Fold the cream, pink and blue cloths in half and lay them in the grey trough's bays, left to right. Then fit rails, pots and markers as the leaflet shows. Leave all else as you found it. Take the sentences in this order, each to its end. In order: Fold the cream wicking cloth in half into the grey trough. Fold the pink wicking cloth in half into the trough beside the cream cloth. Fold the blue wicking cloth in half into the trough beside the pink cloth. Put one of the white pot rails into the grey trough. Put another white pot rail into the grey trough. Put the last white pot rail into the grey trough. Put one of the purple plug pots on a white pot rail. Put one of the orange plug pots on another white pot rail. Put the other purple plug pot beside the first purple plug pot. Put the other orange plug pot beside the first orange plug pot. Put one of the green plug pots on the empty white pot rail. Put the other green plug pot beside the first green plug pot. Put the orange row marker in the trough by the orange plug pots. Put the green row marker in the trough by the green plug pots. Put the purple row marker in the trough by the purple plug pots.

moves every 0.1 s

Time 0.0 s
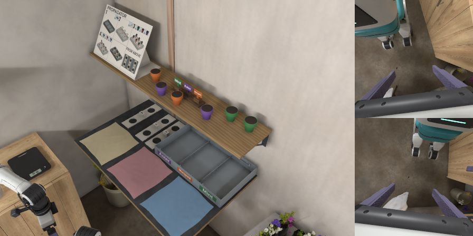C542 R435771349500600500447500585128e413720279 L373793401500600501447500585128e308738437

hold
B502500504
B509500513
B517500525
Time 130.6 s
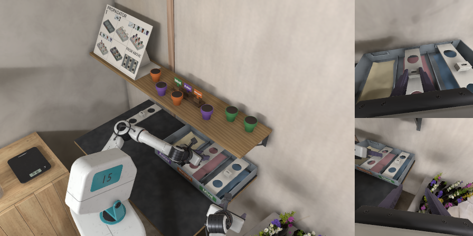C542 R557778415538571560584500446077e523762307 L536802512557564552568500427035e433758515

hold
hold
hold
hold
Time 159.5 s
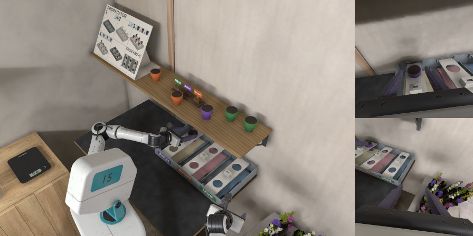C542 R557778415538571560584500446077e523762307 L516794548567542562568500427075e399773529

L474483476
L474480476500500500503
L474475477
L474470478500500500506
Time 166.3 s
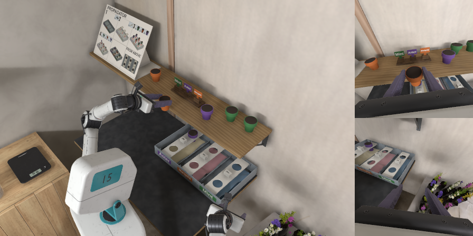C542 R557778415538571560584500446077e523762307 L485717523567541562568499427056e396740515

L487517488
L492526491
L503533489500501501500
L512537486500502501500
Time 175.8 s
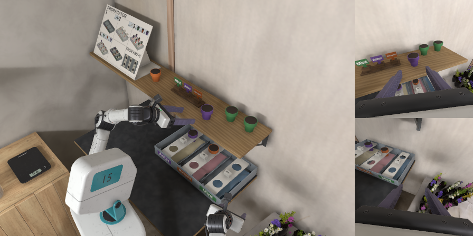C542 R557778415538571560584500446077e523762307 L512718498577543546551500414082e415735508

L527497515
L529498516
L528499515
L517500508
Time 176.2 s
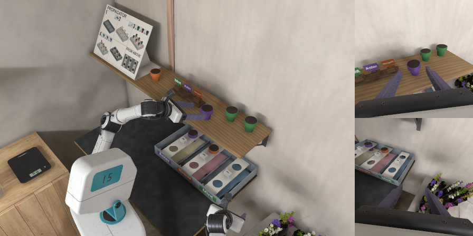C542 R557778415538571560584500446077e523762307 L524718504577544546551500414082e422735505

L505500503
L500499500
hold
hold
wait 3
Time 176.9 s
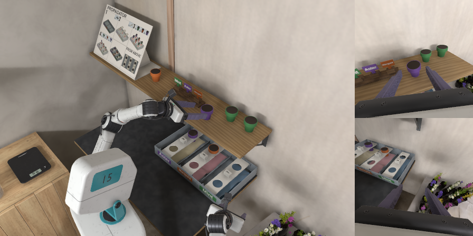C542 R557778415538571560584500446077e523762307 L525718505578543546551500414082e423736505

hold
L505501502501500499497
L510502505501500499495
L512503507
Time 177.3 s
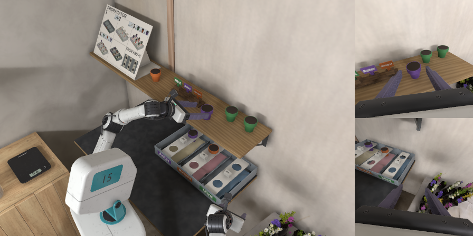C542 R557778415538571560584500446077e523762307 L527718506578542546551500414082e424736505

L512502507
L511502507
L510502506
L508502504
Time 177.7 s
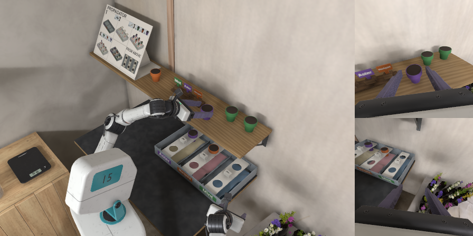C542 R557778415538571560584500446077e523762307 L532719509578542546551500414076e426737505

L507502504
L506501504
L504501503
L502500501
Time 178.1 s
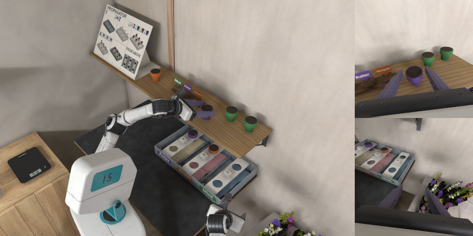C542 R557778415538571560584500446077e523762307 L534720510578542546551500414077e428738504

hold
L500500500
hold
L500500500500500500495
hold
L500500500
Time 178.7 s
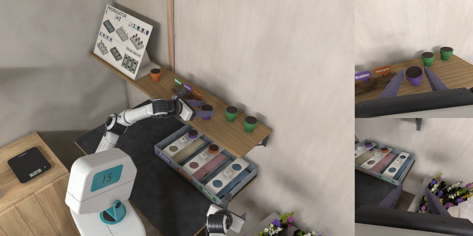C542 R557778415538571560584500446077e523762307 L534720510578542546551500414072e428738504

L500500500500500500495
hold
L500500500500500500495
hold
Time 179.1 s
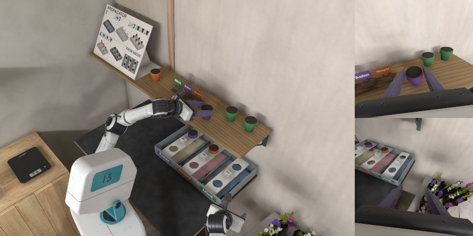C542 R557778415538571560584500446077e523762307 L534720510578542546551500414061e428738504

L500500500500500500495
hold
L500500500500500500495
hold
L500500500500500500495
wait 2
L499495500
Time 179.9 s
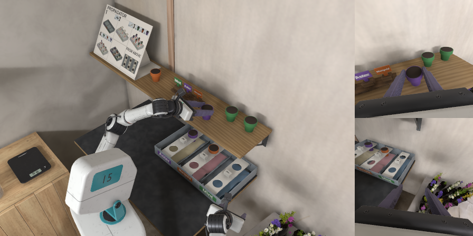C542 R557778415538571560584500446077e523762307 L534720510578542546551500414056e428738504

L498491499
L495492496
L492495495
L485497492
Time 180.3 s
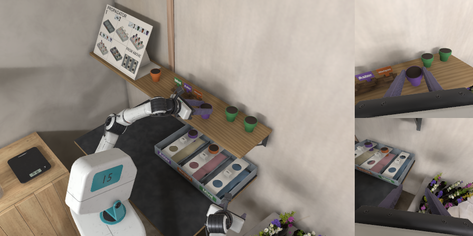C542 R557778415538571560584500446077e523762307 L532717509578542547551500414056e427736503

L478498487
L472499483
L468500481
L467500481
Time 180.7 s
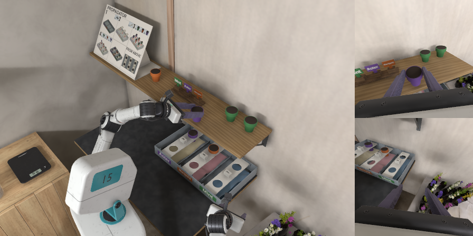C542 R557778415538571560584500446077e523762307 L521716502578541547551500414056e421735506

L469501482
L473505484e485496502
L479512487
L485521493
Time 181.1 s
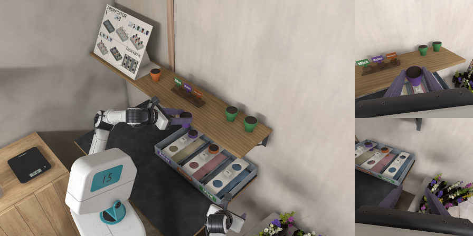C542 R557778415538571560584500446077e523762307 L509719495578541547551500414056e414735508

L489529499499499501500
L489537507499498501500
L488543514500497501500
L487545519500496500500
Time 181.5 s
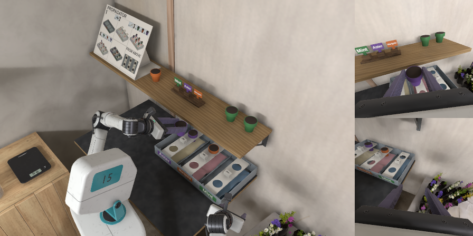C542 R557778415538571560584500446077e523762307 L503734497577542549554500416056e409742515

L486545521499495501500
L487543524499493501500e483520514
L489540528500492501500e483519512
L491538530500493501500e485521511
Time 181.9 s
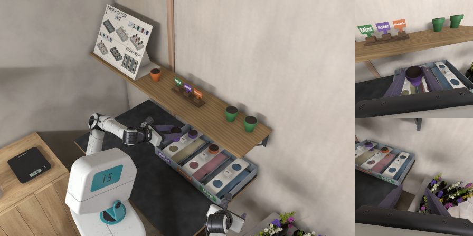C542 R557778415538571560584500446077e523762307 L498753508572542556561500421056e401752522

L492536531500493501500e486522511
L494535529500494500500e486521509
L496535526500496500500
L497534522
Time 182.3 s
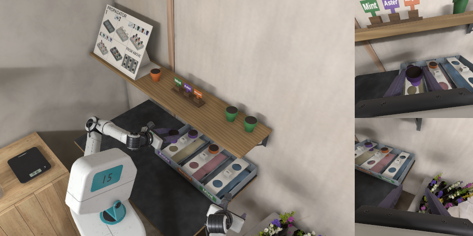C542 R557778415538571560584500446077e523762307 L495769521567542561568500426056e395761526

L498533518500499500500
L498531514
L499529511
L499523507
